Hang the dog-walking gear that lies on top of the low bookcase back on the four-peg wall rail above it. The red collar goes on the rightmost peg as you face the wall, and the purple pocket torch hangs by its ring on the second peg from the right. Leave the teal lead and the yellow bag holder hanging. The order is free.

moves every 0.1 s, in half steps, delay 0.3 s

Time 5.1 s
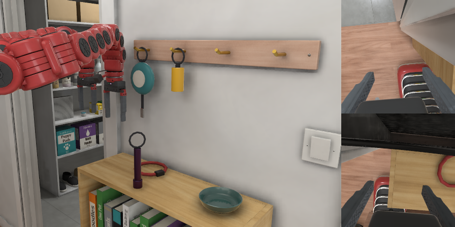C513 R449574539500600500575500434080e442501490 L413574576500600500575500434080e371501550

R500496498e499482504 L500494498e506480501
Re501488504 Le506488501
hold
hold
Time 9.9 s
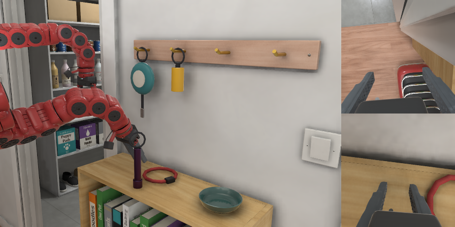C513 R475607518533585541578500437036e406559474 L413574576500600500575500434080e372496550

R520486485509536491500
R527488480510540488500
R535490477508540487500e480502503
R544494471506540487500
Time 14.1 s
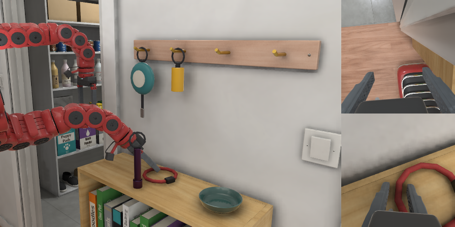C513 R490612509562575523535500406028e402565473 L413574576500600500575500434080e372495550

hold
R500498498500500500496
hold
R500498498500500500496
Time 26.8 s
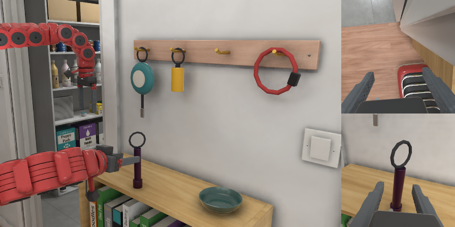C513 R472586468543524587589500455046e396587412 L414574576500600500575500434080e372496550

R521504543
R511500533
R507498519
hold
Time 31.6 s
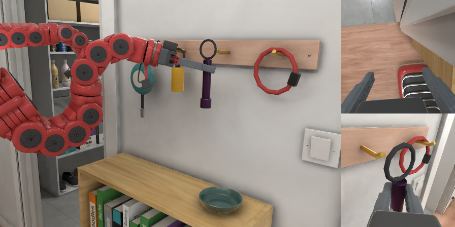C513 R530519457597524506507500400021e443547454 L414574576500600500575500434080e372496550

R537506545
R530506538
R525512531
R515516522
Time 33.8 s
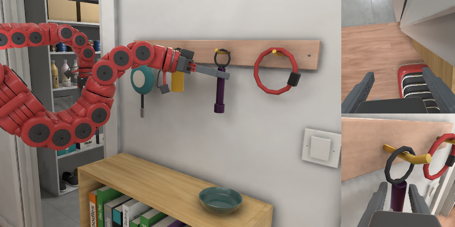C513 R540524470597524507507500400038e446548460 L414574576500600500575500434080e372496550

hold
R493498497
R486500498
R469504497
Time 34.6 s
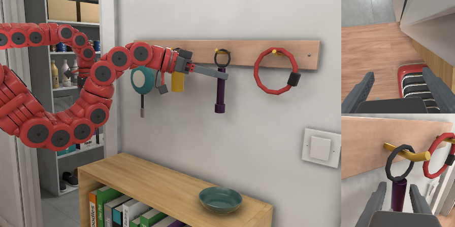C513 R539525470597524507507500400038e445549460 L414574576500600500575500434080e372496550

R448518477
R469514482
R480508487e472506512
R480510487e460498528
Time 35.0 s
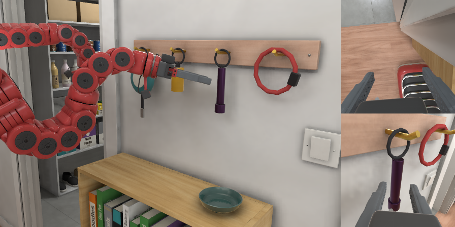C513 R526528467597524507507500400038e435554459 L414574576500600500575500434080e372496550

R482506489502500500500e443480553
R486502490e433458569
R491504493500502500500e436444570
R493504495498502500500e455456547
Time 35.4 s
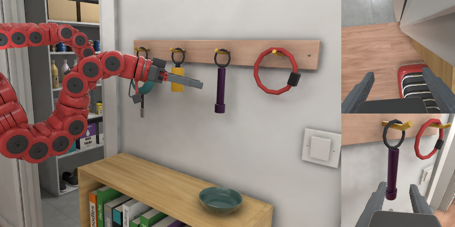C513 R521531465597524507507500400038e429556460 L414574576500600500575500434080e372496550

Re477476524
hold
R500498498
hold
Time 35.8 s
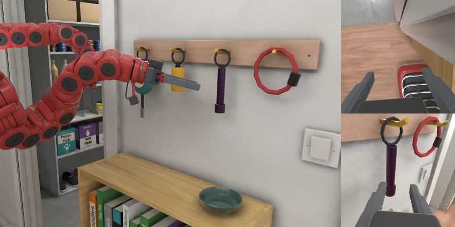C513 R519532464597524507507501400038e417548471 L413574576500600500575500434080e372495550

hold
hold
hold
hold
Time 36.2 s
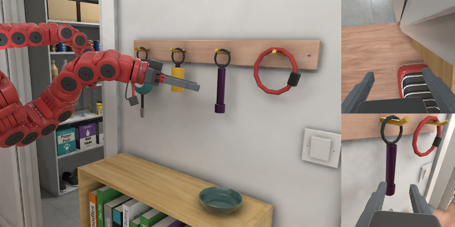C513 R519532464597524507507500400038e417547471 L414574576500600500575500434080e372495550

hold
hold
hold
hold
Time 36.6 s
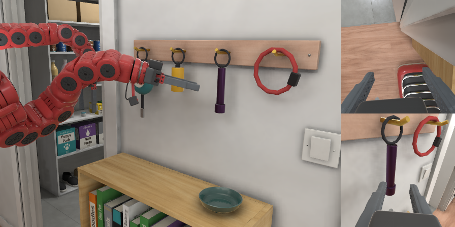C513 R519532464597524507507500400038e417547471 L414574576500600500575500434080e372495550

hold
hold
hold
hold
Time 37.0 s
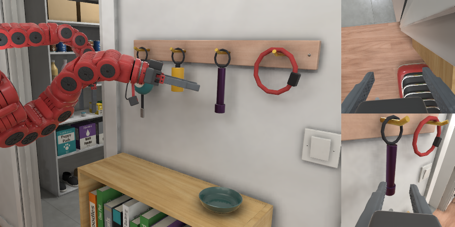C513 R519532464597524507507500400038e417547471 L414574576500600500575500434080e372495550

done
